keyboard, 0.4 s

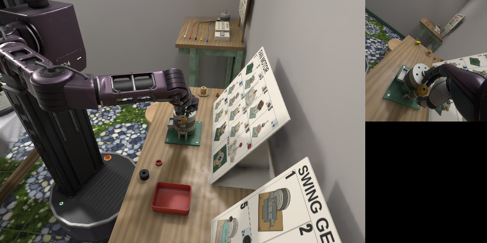R 2 467 597, 0 100 0, 37 0 93, 30, tips 12 18 105, 20 60 105, 5 61 106, -8 34 56, -18 33 50. Base. Camera 578, 0 63 78, 100 0 0

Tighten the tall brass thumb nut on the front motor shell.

> d1 f1 x2 thumb 0 3 0 index 0 -3 0 middle 0 -3 0
